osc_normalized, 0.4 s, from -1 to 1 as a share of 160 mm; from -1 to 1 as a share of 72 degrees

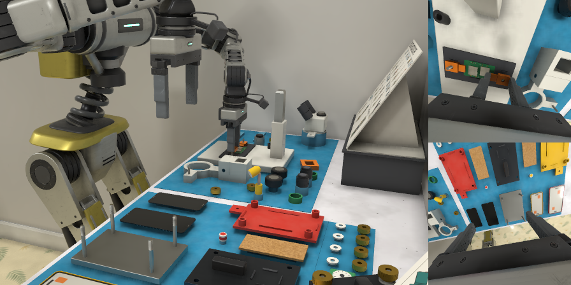R 380 -300 1037, 0 0 -100, 0 -100 0, 110. L 318 214 801, -1 0 -100, 1 -100 0, 39. Base. Camera 723 -1021 1211, -34 89 -30, 93 36 1

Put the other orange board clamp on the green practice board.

[0.000, 0.000, 0.000, 0.000, 0.000, 0.000, -1.00, -0.001, 0.001, -0.061, 0.000, 0.000, 0.000, 0.39, 0.000, 0.000, 0.000]
